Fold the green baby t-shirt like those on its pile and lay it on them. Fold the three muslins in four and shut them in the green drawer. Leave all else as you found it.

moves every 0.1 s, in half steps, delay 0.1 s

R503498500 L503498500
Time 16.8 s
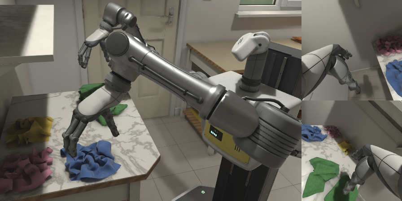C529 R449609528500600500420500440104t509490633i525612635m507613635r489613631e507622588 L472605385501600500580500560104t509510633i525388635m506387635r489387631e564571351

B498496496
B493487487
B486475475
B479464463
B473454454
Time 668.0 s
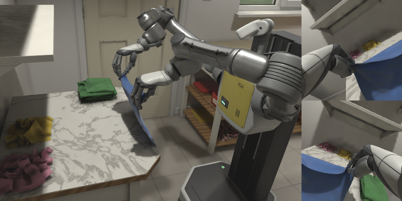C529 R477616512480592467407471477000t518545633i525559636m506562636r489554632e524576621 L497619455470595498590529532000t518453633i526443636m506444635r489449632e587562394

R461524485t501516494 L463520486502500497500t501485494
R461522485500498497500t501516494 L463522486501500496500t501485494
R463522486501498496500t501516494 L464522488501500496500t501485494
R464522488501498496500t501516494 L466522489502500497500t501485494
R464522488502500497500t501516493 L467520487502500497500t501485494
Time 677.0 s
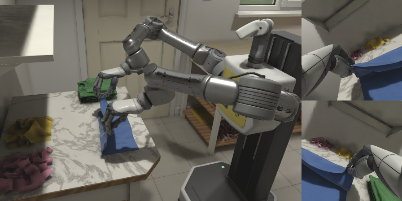C529 R456636502472591471409465478000t518545633i525559636m506562636r489554632e512586607 L472637444464593497588535533000t518454633i526443636m506444635r489449632e574575395

R473480492504498485500t501516494 L470482490505502486500t501485494
R474486491504498488500t501516494 L470486490504502488500t501485494
R474496491503498490500t501516493 L471498488506502489500t501485494
R472506491502498491500t501516493 L469508488503502492500t501485494
R472514491502498494500t501516493 L469518488502500494500t501485494m500506497
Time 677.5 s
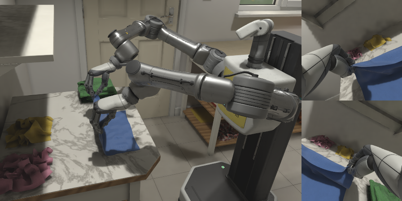C529 R450634500483595473406476475000t518545633i525559636m506562636r489554632e511584603 L465635441474597501591524533000t518453633i526443636m506444635r489449632e571576397

R474518491502498494500t501516494 L470522490502500494500t501485494
R480516493502498494500t501516494 L476522492502500494500t501485494
R485514493502498494500t501516494 L482516494502500494500t501485494
R496508499500500500500t501516494 L492510497500500500500t501485494
R506502502497502508500t501516493 L504504501500500507500t501485494e500498500
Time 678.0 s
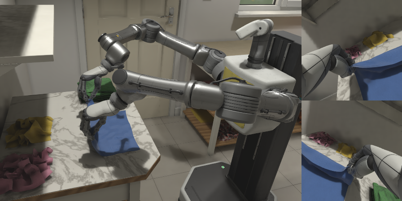C529 R444639498489596475405482473000t518545633i525559636m506562636r489554632e508588599 L458640439480598502593518533000t518453633i526443636m507444635r489449632e566581399

R522496507496502512500t501516493 L521498506497500513500t501485494
R533494510495504514500t501516493 L531496509496498515500t501485494
R541496512496504515500t501516494 L536498512493498515500t501485494
R541498512496504515500t501516494 L536498512493498515500t501485494
R539500512496504515500t501516494 L534502511495498514500t501485494
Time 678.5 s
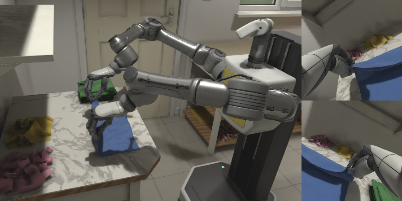C529 R450638500477593472408470476000t518545633i525559636m506562636r489554632e510586603 L464641441468595499590530532000t518453633i526443636m507444635r489449632e569578398

R534504511496502512500t501516493 L531504509496498512500t501485494
R531510509496502512500t501516493 L527510508496498512500t501485494
R530516507496502512500t501516493 L527514508496500512500t501485494
R530520507496502512500t501516494 L527520508496500512500t501485494
R528522509497504510500t501516494e498512503 L525522507494498511500t501485494
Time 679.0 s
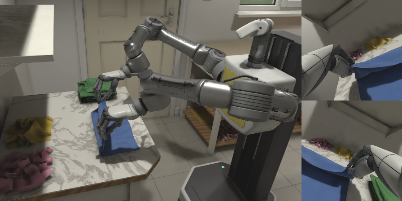C529 R458641502466589468411459480000t518545633i525559636m506562636r489554632e511587608 L470643443457590495585542532000t518454633i526443636m507444635r489449632e572577395

R527524508497504510500t501516494e496512499 L522524507494498511500t501485494
R525524507499502512500t501516493 L522522507497498510500t501485494
R525522507498502509500t501516493 L522520507498498509500t501485494
R525520507498502506500t501516493 L522516507498500506500t501485494
R524518508499502504500t501516494 L521514509499500504500t501485494e495504504
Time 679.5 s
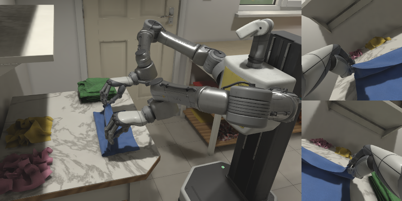C529 R464647504458584467415451483000t518545633i525559636m506562636r489554632e511591609 L475649445450586492580550532000t518454633i526443636m507445635r489449632e571581394

R522516507499500504500t501516494 L522514507498500503500t501485494e495504504
R522516507499500504500t501516494 L520514507498500503500t501485494
R522518507t501516493 L518514506t501485494
R521516506500502503500t501516493 L516514505500500503500t501485494
R518514503t501516493 L516512505499498504500t501485494
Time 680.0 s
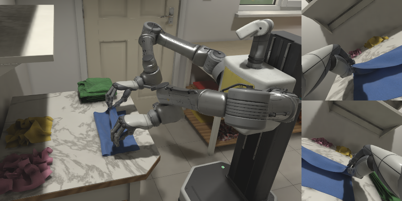C529 R469651506455583466416448484000t518545633i525559636m506562636r489554632e510594610 L480653446447584491579553531000t518454633i526443636m507445635r489449632e570582394

R513510503499500502500t501516494 L512510504t501485494
R509506502t501516494 L509504502t501485494
Rt501516494 L504500501t501485494
Rt501516493 Lt501485494
R503498500t501516493 Lt501485494
Rt501516493 L503498500t501485494
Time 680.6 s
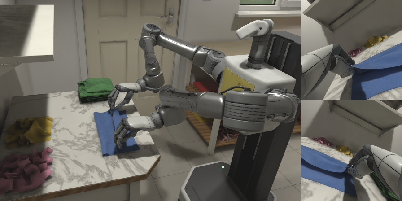C529 R471654507454582466417447485000t518545633i525559636m506562636r489554632e510596610 L482655447446583490578554531000t518454633i526443636m507445635r489449632e569584394

Rt501516494 Lt501485494
R507502500506500502500t501516494 L507502500497500500500t501485494
R514508501514500505500t501516494 L512508501496502499500t501485494
R520512503514500505500t501516493 L518512503t501485494
R524514505t501516493 L520512503498500499500t501485494
R522514507t501516493 L519512505t501485494
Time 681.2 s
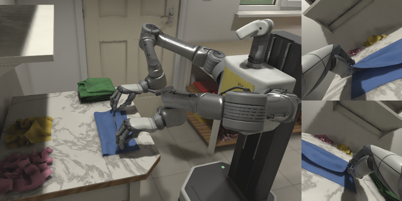C529 R474656508452583472418446481000t518545633i525559636m506562636r489554632e509596608 L485657447446583489578555530000t518454633i526443636m507445635r489449632e569585394

R521512506t501516494 L516510505t501485494
R516508505t501516494 L512506504t501485494
R509504502501500496500t501516494 L507504500500500497500t501485494
R507500500508500493500t501513495i498490496m500493497r500501500 L506500502500500493500t501488495i497510496m499504498r500498500
R508496499515498494500t500505498i499495498m500496498r500503500 L506496502501500488500t500495498i498505497m500501499r500496500
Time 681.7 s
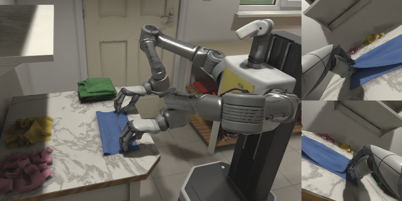C529 R477658509453584473417447481000t518545633i525560636m506562636r489554632e508597608 L487659448447584488579553529000t518454633i526443636m507445635r489449632e568586394

R508494499517498491500t499494501i500503500m500501499r500508500 L509494502502502484500t499505501i499497499m500495500r500489501
R509496502512498484500t499495501i500502500m500499499r500506500e505476494 L509496502503502482500i499497500m500496501r500494500
R509496502509500482500t499492501i500505500m500503499r500507500e506476499 L509496502506502482500t499508502i499496500m500494501r500493500
R509496504506500482500t499497501i500501500m500501500r500502500e506482502 L509496504506500482500t499504501i500498500m500498500r500498499
R510494503505498484500t499495500i500504500m500504500r500504500 L510494503506500482500t499505501i500496500m500496500r500495500
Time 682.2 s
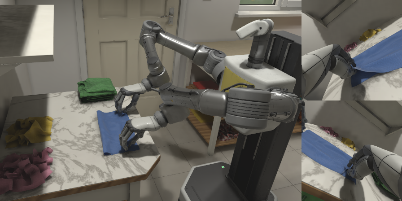C529 R480658509464591482412460474008t517538634i525563635m506563635r489563631e509592606 L489659449460591492586540530005t517460634i525439635m506439636r489439632e570582394

R512494504504498485500t500499500i500501500m500501500r500501500 L512494504505502484500t500501500i500499500m500500499r500499500
R515496504504498485500t499496500i500504500m500504500r500505500 L515496504505502486500t500503500i500497500m500496500r500496500
R515496504505500486500t500499500i500501500m500501500r500501500 L515498504505500486500t500499500i501500500m500499500r500500499
R515496504504500488500t499496500i500504500m500504500r500504500 L516496505504500488500t500503500i500497500m500496500r500497500
R518496503503498490500t500499500i500501500m500501500r500501500 L518496506503502490500t500500499i500499500m500499500r500500501
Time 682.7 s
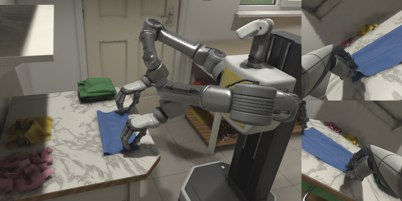C529 R483658510476596486408473472015t516535634i525566635m506566635r489567631e511588607 L493658450473596496591527532011t516463635i525436635m507436635r489435631e573579394

R519494505502498491500t499496500i500504500m500504500r500504500 L518494506503502492500t499504500i500496500m500497500r500496500
R518492506502500494500t499494500i500506500m500506500r500506500 L516492505502500494500t499506500i500494500m500494500r500494500
R514482505502500494500t499491500i500509500m500509500r500509500 L515482504502500494500t498510500i500491500m500491500r500490500
R510470503502500494500t499491500i500509500m500509500r500509500 L510470503502500494500t498511500i500490500m500489500r500489500
R507456500 L507456500t499509500i500491500m500491500r500491500e516476502
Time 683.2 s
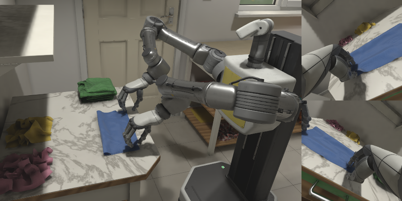C529 R487654512483598487406480471035t514525634i525576635m506576635r489577631e513585609 L497655452480598499593520531031t515473634i525426635m507425635r488425632e576576393

R504448501502500497500 L504448501501500496500m500495500e518472503
R500446500502500494500r500501500 L500446500502500494500
R496450499502498491500 L494450498503500492500
R494466498502498494500 L495466496
R498486499 L498484499
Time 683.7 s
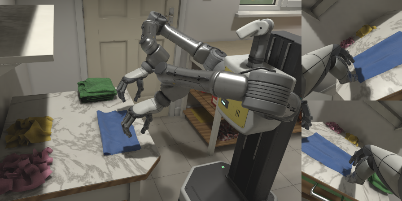C529 R487643512488599489406485470041t514522634i525579635m506579635r489580631e516581611 L496644451484599500594515532042t514478634i525420635m507421635r488420631e579571393

L502496501501500498500
hold
hold
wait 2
R500498497501498498500
R496498495502494497500
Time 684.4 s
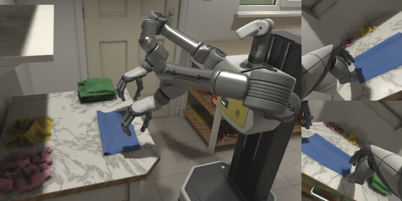C529 R487643512488599489406485470041t514522634i525579635m506579635r489580631e516580611 L496643452485599501594514532042t514478634i525420635m507421635r488420631e580570393

R492500491505486496500
R489502489506480495500
R485506486508474493500
R483506487508472493500e494510495
R483508487508470493500
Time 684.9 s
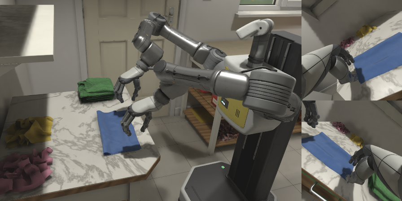C529 R485643509494600493410491456041t514522634i525579635m506579635r489580631e515582610 L496643452485599501594514532042t514478634i525420635m507421635r488420631e580570393

R485508486509470492500
R487512487509470492500
R489512489509470492500t500501500
R490514490508470493500
R493514492509470492500
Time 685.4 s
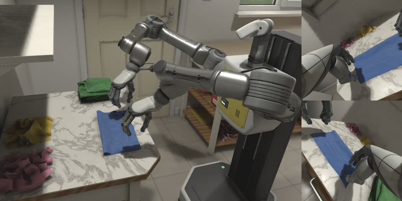C529 R480647506503600502427503432040t514522634i525579635m506579635r489580631e512587608 L496643452485599501594514532042t514478634i525420635m507421635r488420631e580570393

R494516495510470493500
R495518496509474494500
R497522498506480495500
R498526499505484496500
R500528500505486496500
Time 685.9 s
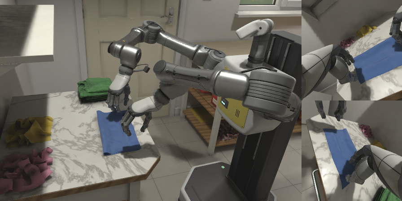C529 R479652505507599511445513418040t514523634i525579635m506579635r489580631e508593604 L496643451485599501594514532042t514478634i525420635m507421635r488420631e580570393

R500528500505488496500
R501524498504488498500e484552491
R502514501504490498500e481586495
R503508510e487572500
R503502515e498532509
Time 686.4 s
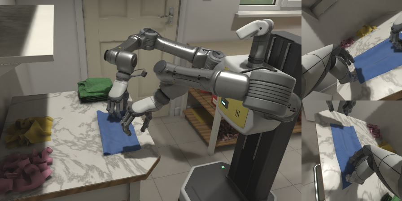C529 R478658505509598515454518413040t514523634i525579635m506579635r489580631e505606604 L496643451485599501594514532042t514478634i525420635m507421635r488420631e580570393

R509500514
R512498517
R511498519
R511498519
R509500517
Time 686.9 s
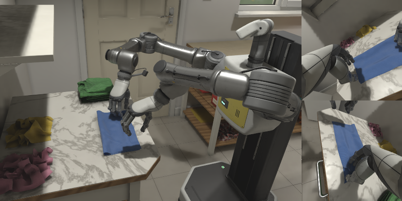C529 R480658510508598515454518413040t514523634i525579635m506579635r489580631e507607608 L496643452485599501594514532042t514478634i525420635m507421635r488420631e580570393

R509498517
R509498514
R509498514
R509498514
R509498517
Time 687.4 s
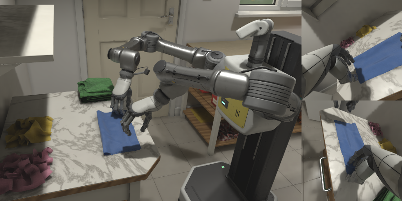C529 R482658514508598515454518413040t514523634i525579635m506579635r489580631e509606612 L496643452485599501594514532042t514478634i525420635m507421635r488420631e580570393

R509498517
R508498516
R509498514
R509498514
R511498516
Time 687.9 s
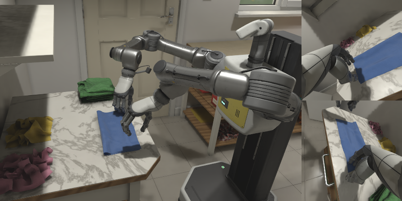C529 R484659518509598515454518413040t514523634i525579635m506579635r489580631e511606616 L496643452485599501594514532042t514478634i525420635m507421635r488420631e580570393

R509498517e504516511
R508498516e503528512
R508500516e503530512
R511500516e501542508
R512498517e501552508
